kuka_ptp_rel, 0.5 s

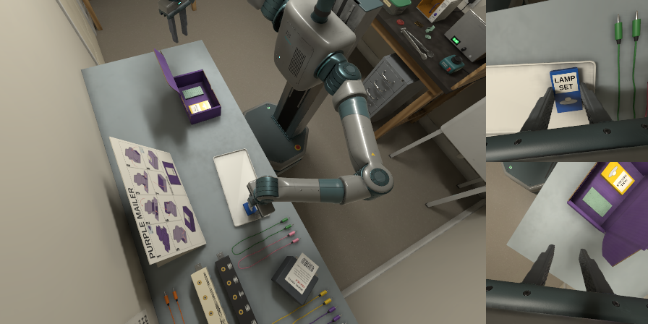R joints 117 57 -95 113 -70 100 -56, 514 -321 213, 0 0 -100, 92 40 0, 50. L joints 96 65 -98 97 -88 86 -154, 586 460 20, 0 0 -100, 12 99 0, 50. Torso joints 591. Base. Camera 815 545 960, -28 -27 -92, -85 52 11

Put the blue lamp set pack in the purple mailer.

R: PTP_REL {A1 0.04, A2 -0.02, A3 0.02, A4 -0.05, A5 0.04, A6 0.05, A7 -0.02}
L: PTP_REL {A1 6.04, A2 -6.22, A3 2.16, A4 4.93, A5 4.95, A6 5.81, A7 11.25}
L: GRIP(42.9)
